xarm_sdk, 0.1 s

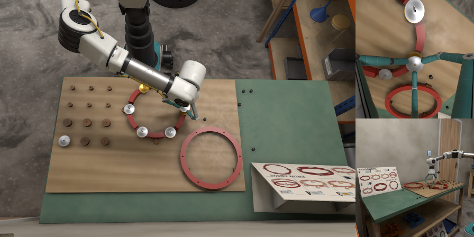R 510 234 39, 0 0 -100, 0 100 0, 35, tips 0 -23 166, 21 12 167, -21 12 166. Base. Camera 898 151 1020, -33 5 -94, 0 100 6
arm.set_servo_cartesian([509.7, 234.4, 39.2, 180.0, 0.0, -179.8])
arm.set_gripper_position(170)
arm.move_thumb(0.0, -23.3, 165.8)
arm.move_index(21.3, 12.2, 166.8)
arm.move_middle(-20.9, 11.8, 166.3)
base.move(0.0, 0.0, 0.0)

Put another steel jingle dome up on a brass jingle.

arm.set_servo_cartesian([508.1, 234.0, 33.1, 180.0, 0.0, -179.8])
arm.set_gripper_position(152)
arm.move_thumb(0.0, -22.1, 165.7)
arm.move_index(19.4, 11.1, 166.4)
arm.move_middle(-19.0, 11.3, 165.4)
